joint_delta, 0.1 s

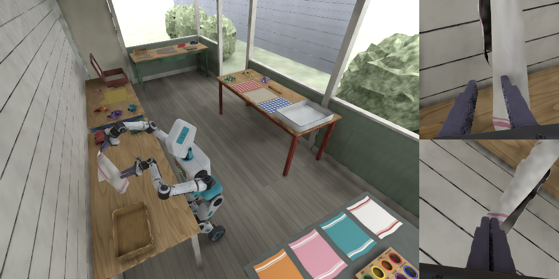R joints 148 19 -116 49 -80 91 5, 604 -279 543, 66 -27 -70, -10 89 -44, 2. L joints 101 -7 -85 91 30 -79 83, 553 -205 301, 88 -35 -31, -37 -93 0, 38. Torso joints 278. Base. Camera 501 1088 1506, -39 -66 -64, -84 55 -5

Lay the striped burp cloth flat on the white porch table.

R500500500500500500501498 L501498512436510549457500 B500500500
